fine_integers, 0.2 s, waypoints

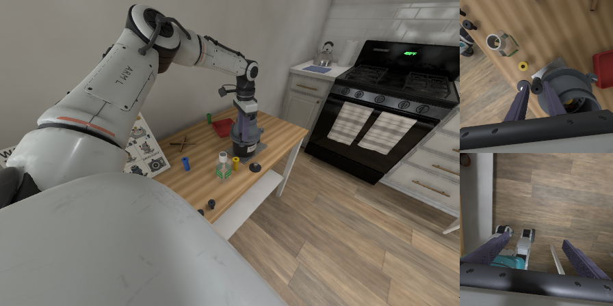R 312 -203 355, 0 0 -100, 0 -100 0, 128. L 564 412 171, 0 0 -100, 44 90 0, 35. Base. Head 45 42. Camera 129 59 563, 53 52 -67, 71 -71 0
31246,-20252,35492,-31412,-1,1,12800,56402,41186,17064,7071,30592,-63,3532,0,0,0,7828,7321

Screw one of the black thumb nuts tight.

31248,-20250,35495,-31409,0,0,12800,56465,41258,17054,7061,30597,-65,32,9,-1,0,7822,7323
